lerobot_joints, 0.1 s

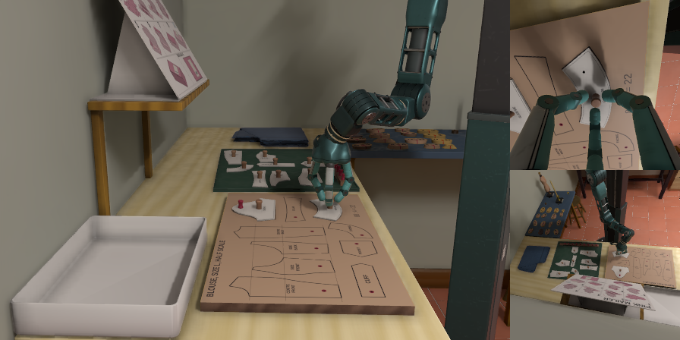R joints -82 5 95 -41 -99 -96, 197 314 47, 0 -1 -100, -99 16 0, 26, tips 0 -21 152, 18 11 152, -19 11 152. Torso joints 766. Base. Camera -304 1450 455, 52 -81 -27, -84 -54 0
{"j1.pos": -81.8, "j2.pos": 5.2, "j3.pos": 95.4, "j4.pos": -40.7, "j5.pos": -98.8, "j6.pos": -96.5, "grip.pos": 17, "thumb_x.pos": 0.0, "thumb_y.pos": -20.7, "thumb_z.pos": 152.2, "index_x.pos": 18.5, "index_y.pos": 10.7, "index_z.pos": 152.1, "middle_x.pos": -18.7, "middle_y.pos": 10.8, "middle_z.pos": 152.3, "t1.pos": 766.5, "forward.pos": 0.0, "left.pos": 0.0, "turn_left.pos": 0.0}

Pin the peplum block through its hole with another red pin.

{"j1.pos": -79.4, "j2.pos": 3.8, "j3.pos": 103.8, "j4.pos": -41.3, "j5.pos": -103.5, "j6.pos": -102.3, "grip.pos": 18, "thumb_x.pos": 0.0, "thumb_y.pos": -20.0, "thumb_z.pos": 152.2, "index_x.pos": 18.6, "index_y.pos": 10.9, "index_z.pos": 152.1, "middle_x.pos": -19.1, "middle_y.pos": 11.1, "middle_z.pos": 152.6, "t1.pos": 766.5, "forward.pos": 0.0, "left.pos": 0.0, "turn_left.pos": 0.0}
